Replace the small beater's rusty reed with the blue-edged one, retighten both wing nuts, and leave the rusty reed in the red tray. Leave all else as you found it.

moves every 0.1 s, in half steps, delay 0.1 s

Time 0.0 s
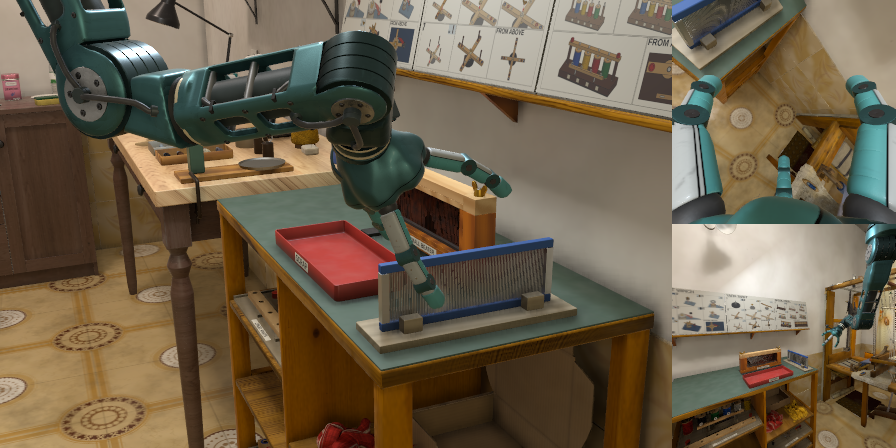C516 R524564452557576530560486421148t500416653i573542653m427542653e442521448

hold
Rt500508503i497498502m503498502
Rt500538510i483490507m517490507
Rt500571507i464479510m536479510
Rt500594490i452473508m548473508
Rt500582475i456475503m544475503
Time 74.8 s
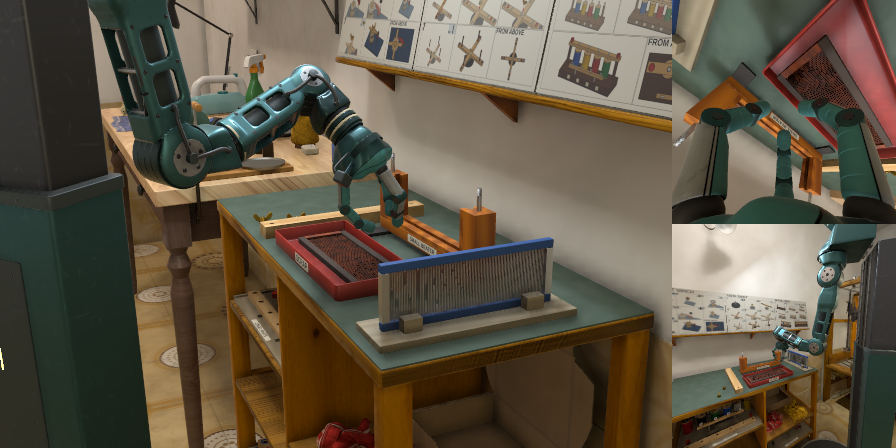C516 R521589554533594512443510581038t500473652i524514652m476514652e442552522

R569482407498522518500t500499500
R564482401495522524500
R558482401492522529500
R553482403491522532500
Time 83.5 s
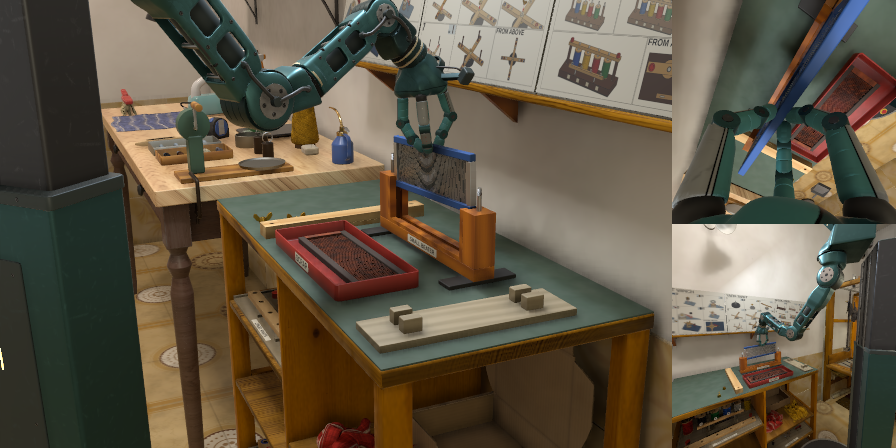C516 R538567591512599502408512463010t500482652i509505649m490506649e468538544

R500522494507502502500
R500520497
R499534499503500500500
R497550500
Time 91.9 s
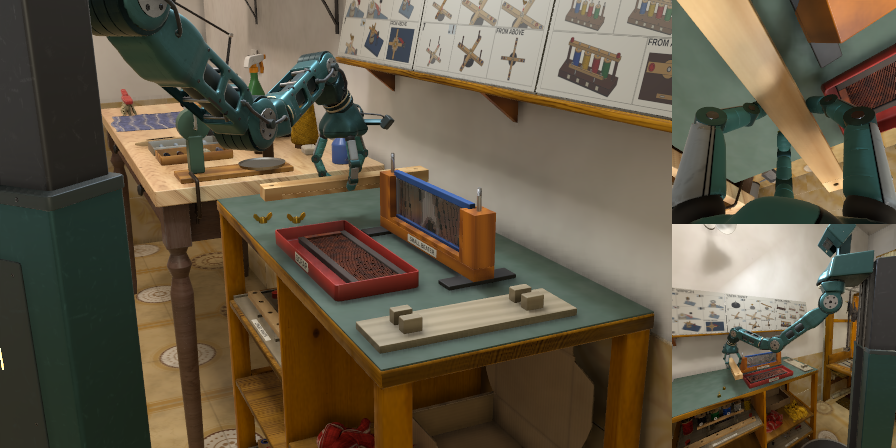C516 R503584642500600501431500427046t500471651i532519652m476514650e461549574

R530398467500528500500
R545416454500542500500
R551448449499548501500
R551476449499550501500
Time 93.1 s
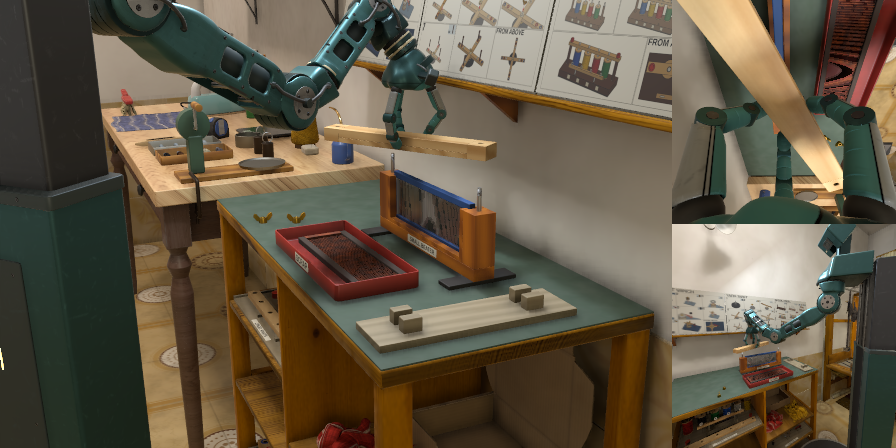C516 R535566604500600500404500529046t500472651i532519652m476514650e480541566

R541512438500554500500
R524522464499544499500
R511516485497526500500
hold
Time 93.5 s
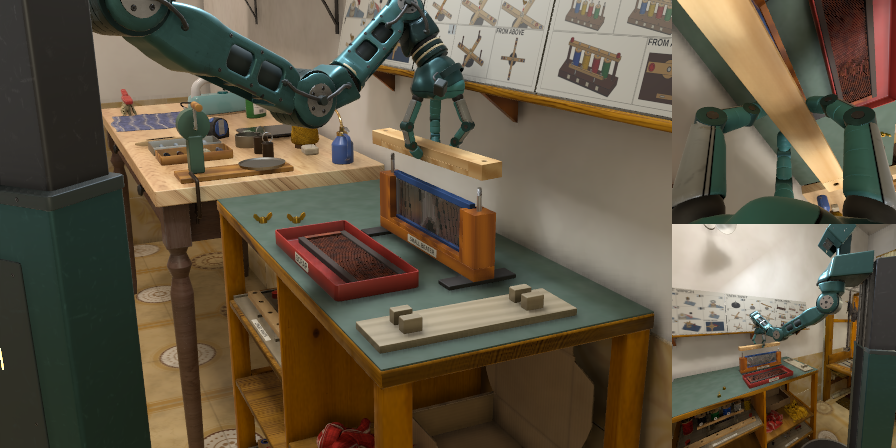C516 R543570592500600500421500561045t500472651i532519652m476514650e485539563

hold
hold
hold
hold
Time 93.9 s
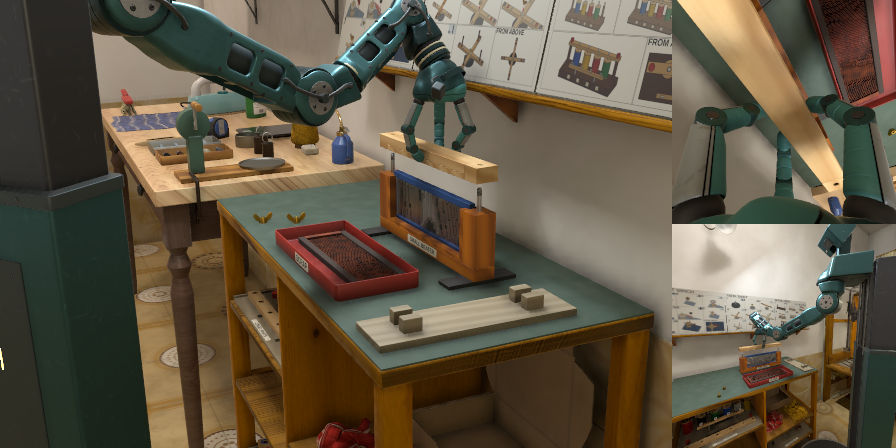C516 R543570592500600500422500563045t500472651i532519652m476514650e485539563

R497506500
R497514500
R499518499
R500516500
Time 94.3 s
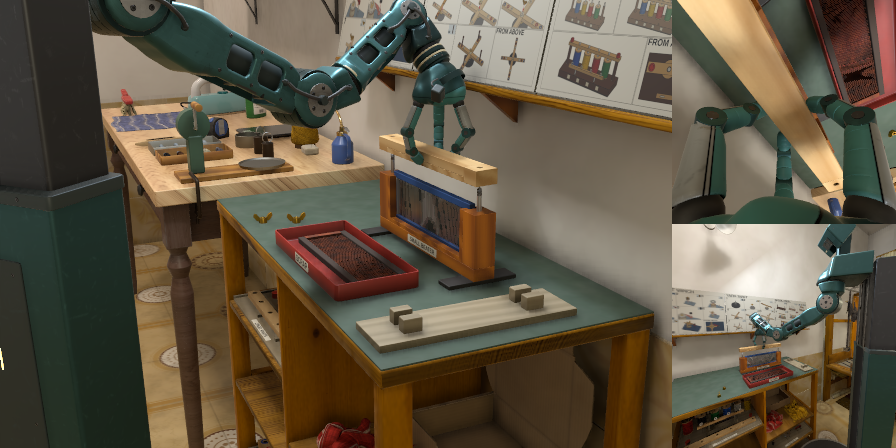C516 R543572592500600500422500562045t500472651i532519652m476514650e484541562

R500516500
R500514500
R499508499
hold
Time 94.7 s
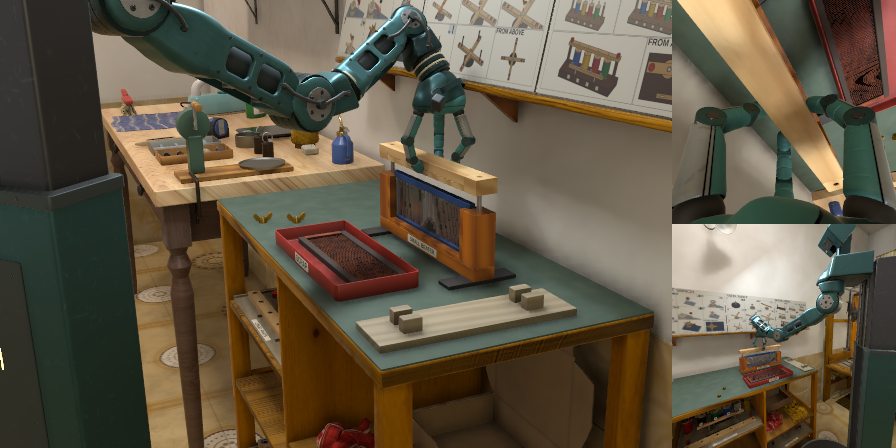C516 R543575592500600500422500562045t500472651i532519652m476514650e484542562

hold
hold
hold
R499516501
R499532501
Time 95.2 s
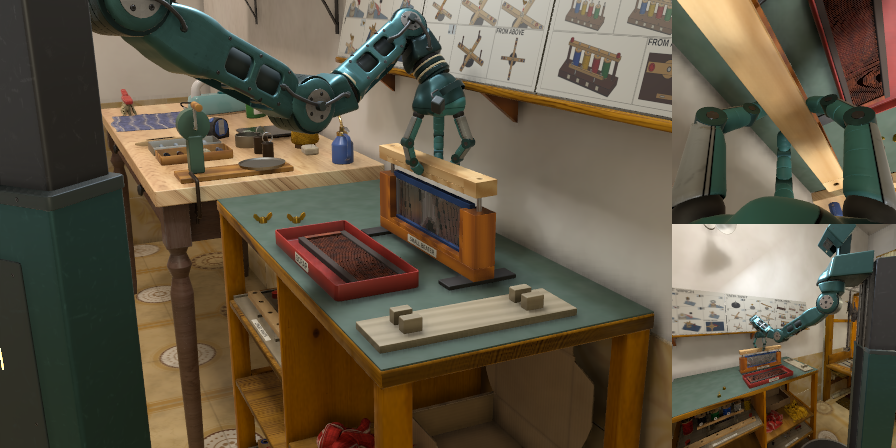C516 R543577592500600500422500562045t500472651i532519652m476514650e483542562

R500534500
R500524500m509495497
R500512500t500501499i488493496m503498498
Rt500490501i499499499m492504501
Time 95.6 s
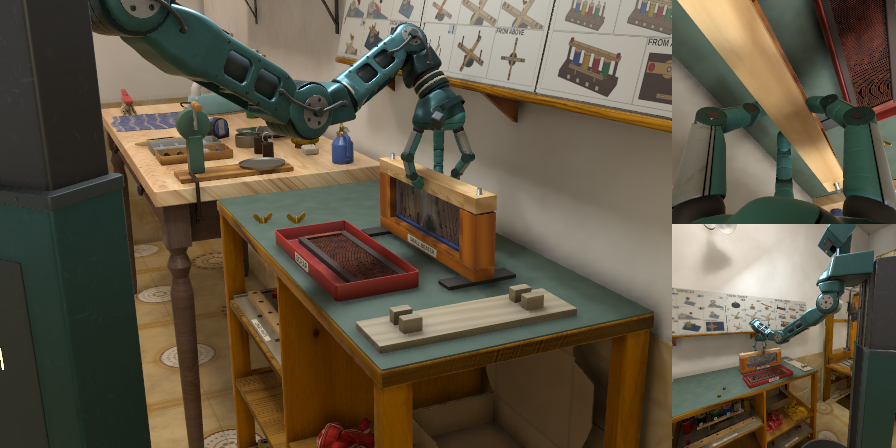C516 R543582592500600500422500562046t500471651i533519652m476514650e483544561

Rt500483502i507504500m485509502
R500500500t500483502i508505500m484510502
R500500500t500489501i508505500m487507501
Rt500496500i504502500m495503500
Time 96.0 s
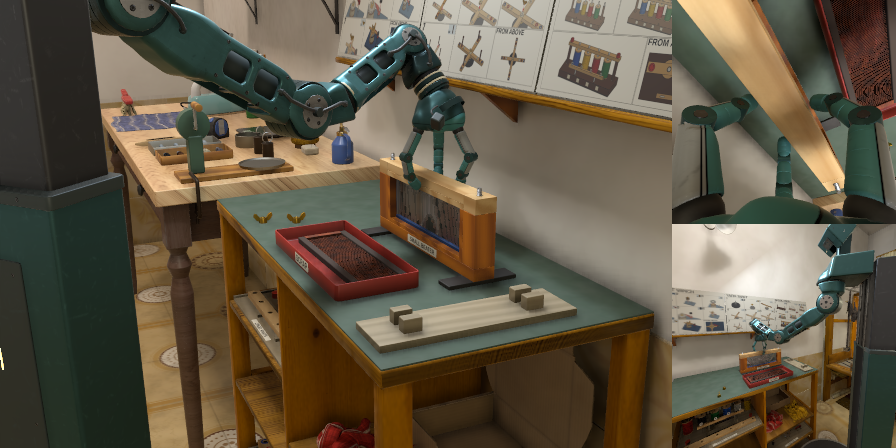C516 R543582592500600500422500562076t500454653i540523652m460523652e483544561

hold
hold
Ri499500500
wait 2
R500476500
R497454503500496500500t500503500i498499500m502499500
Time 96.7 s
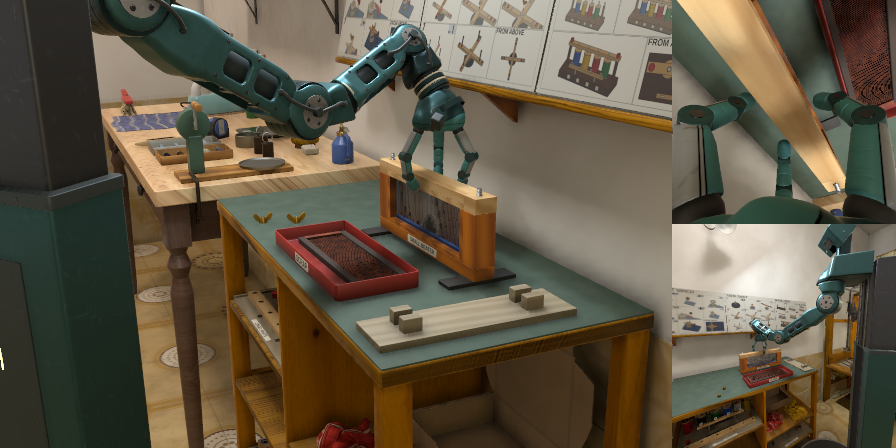C516 R543581592500600500422500562077t500453652i540523652m459523652e483544561

R482448516502482496500t500508500i493496500m507496500
R463458534506464492500t500512500i490494500m510494500
R442476558512458486500t500512500i490494500m510494500
R427492577515460481500t500507500i494496500
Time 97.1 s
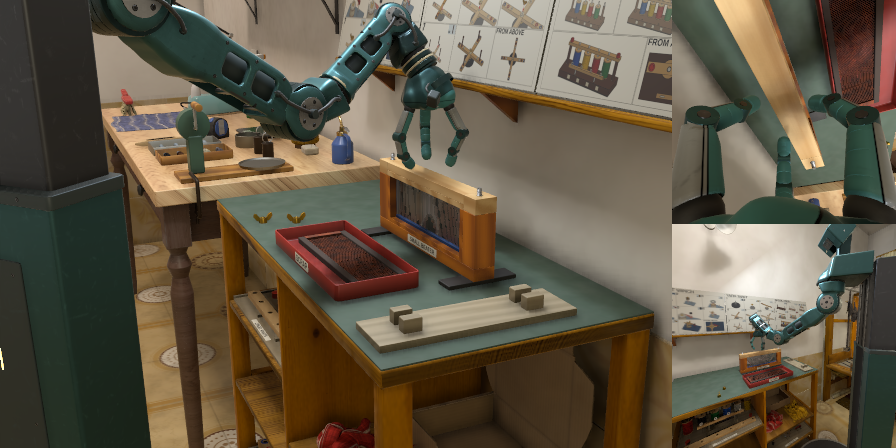C516 R536572599506600505410503544057t500464652i532518652m468519652e477548563

R418502585518460478500t500504499i495497499m505497499
R417502587518460478500t500502500i499499500m501499500
R416502582517460480500t500501500
R414500581512460484500t500505499i494496499m506497499
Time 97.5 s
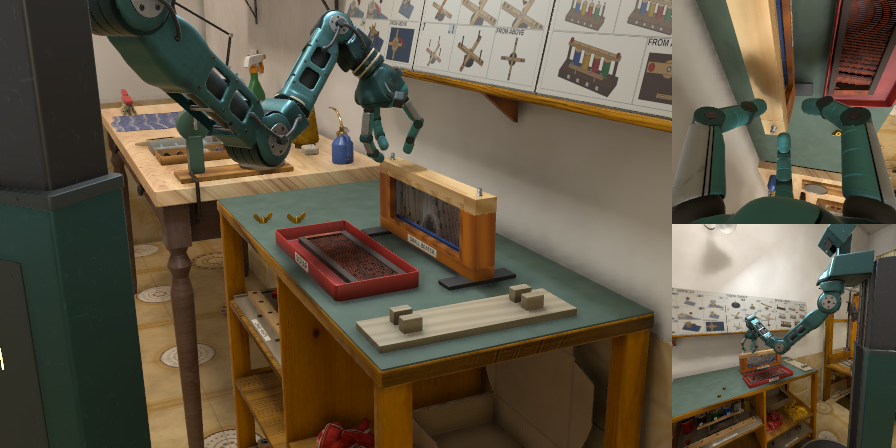C516 R516572620519596522402516513049t500468652i529516652m471517652e462558564

R409500575506458489500t500501500i499499500m501499500
R403500569500456494500t500502499i497498499m503498499
R399500562492454500500t500507498i492495497m508495497
R397500553483454502500t500501500i498499500m501499500
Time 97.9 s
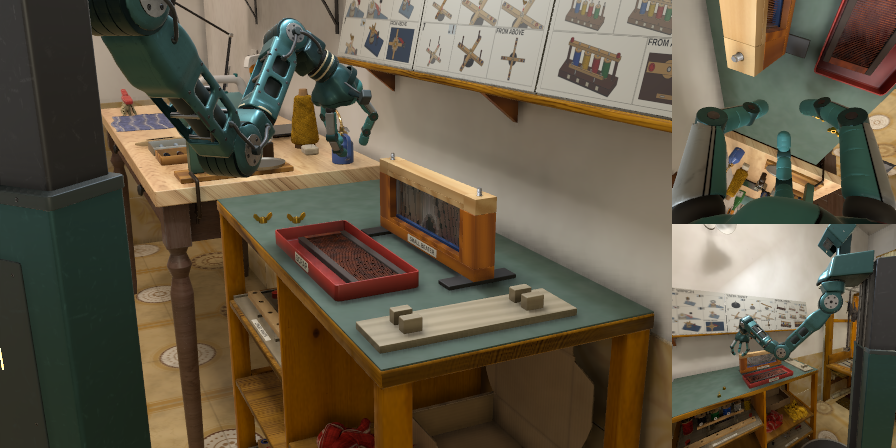C516 R498572634515595526403520485040t500472651i524514651m475514651e452560567

R394502548476454506500t500505499i494496498m506496498
R392506545471452510500t500495502i505503502m495503502
R395522542471454510500m496502502
R403542539474458507500
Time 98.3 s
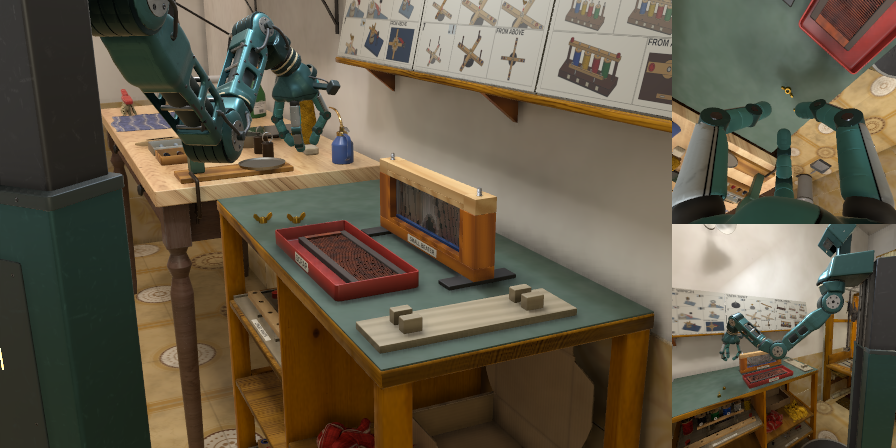C516 R475574643504599510414508450039t500471652i524514651m476514651e444554575

R422570533481468506500
R442592528490476504500
R459604524496484501500
R471602518500488500500
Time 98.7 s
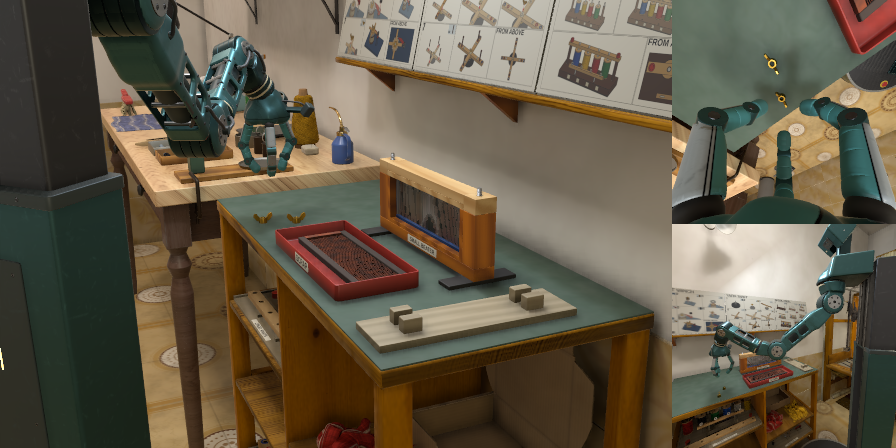C516 R461592649500600499426500433043t500470653i526515652m474515652e438555576

R481582512503492500500
R487558509503496500500
R494530505501498501500
hold
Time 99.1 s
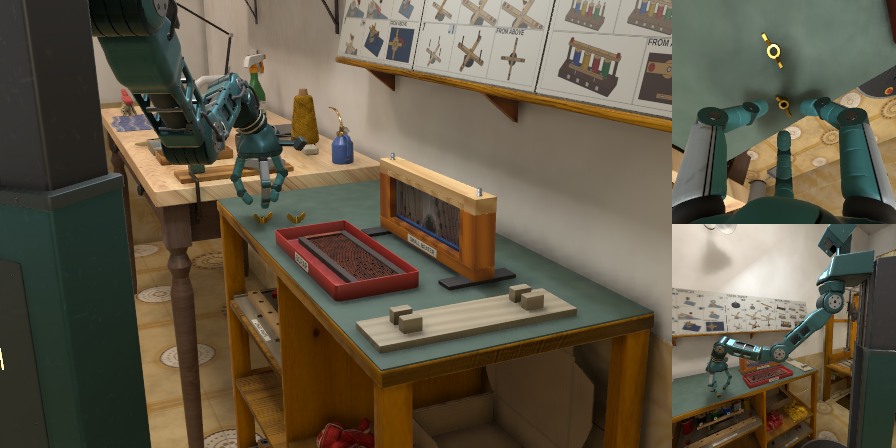C516 R457606652500600499429500430043t500470653i526515652m474515652e437557575

hold
R501500499
hold
hold
R501516501
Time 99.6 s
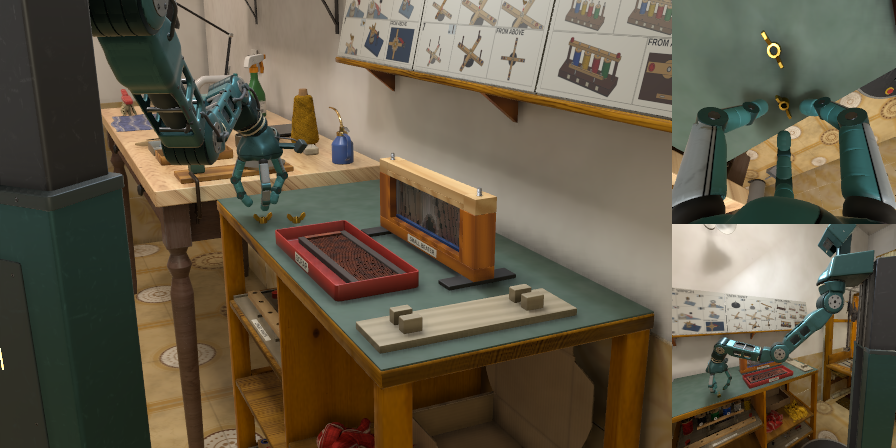C516 R458606651500600500429500430043t500470653i526515652m474515652e437557574

R503534500t500503500i498499500m502499500
R501542499t500509500i494496500m507496500
R501536499t500512500i490494500m510494500
R500522500t500512500i490494500m510494500
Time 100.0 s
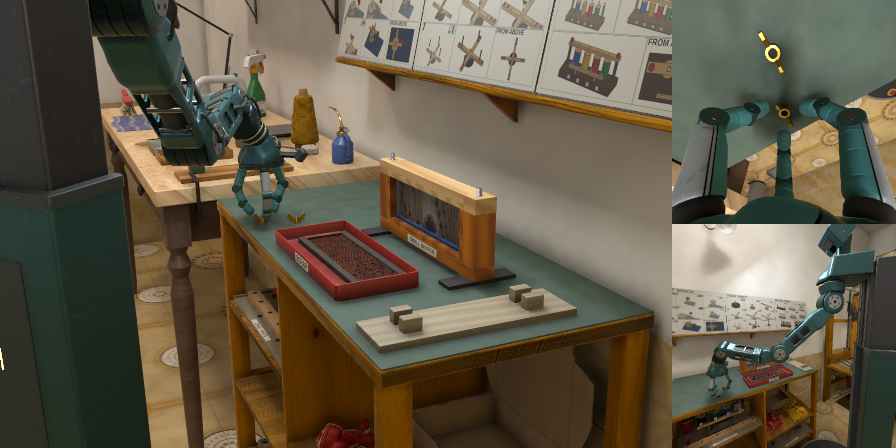C516 R458612651500600500429500430035t500475653i523513652m477513653e437557574

Rt500512500i490494500m511494500
R499502499500498500500t500505500i491495500m505497500
Rt500505500i496498500m505497500
R500502500500500500500t500502499i497498498m503498498
